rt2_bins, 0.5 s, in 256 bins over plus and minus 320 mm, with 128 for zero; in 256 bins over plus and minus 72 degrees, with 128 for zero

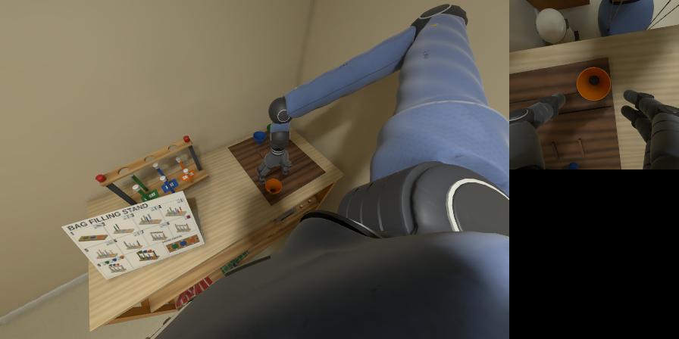R 488 -386 163, 0 -1 -100, 21 98 -1, 100, tips 0 -62 176, 15 60 178, -15 60 178. Base. Head -31 53. Camera 119 -48 867, 51 -31 -80, -52 -85 0

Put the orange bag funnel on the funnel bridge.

0 125 128 111 128 128 128 88 128 128 128 128 128 128 128 128 128 128 128 128 128 128
